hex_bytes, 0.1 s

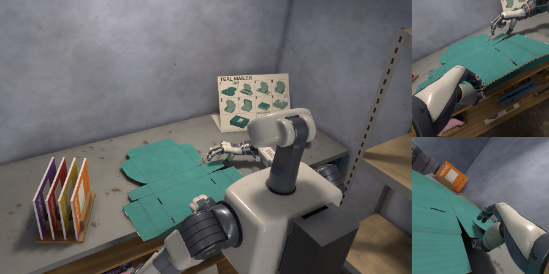R 121 1045 1429, -67 73 -11, -72 -68 -12, 49, tips 15 15 124, 24 78 125, 6 79 125, -10 41 66, -22 39 59. L 87 1062 1103, 20 94 29, 47 17 -87, 0, tips 15 -41 124, 24 -53 125, 7 -53 124, -10 -45 59, -21 -41 51. Base. Camera 1923, 4 54 84, 100 -8 0

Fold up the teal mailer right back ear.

8008008008008008007E5800800800800800800800800800800800800800800800800800800800800800FFF800800800800800800800800800800800800800800800800800800
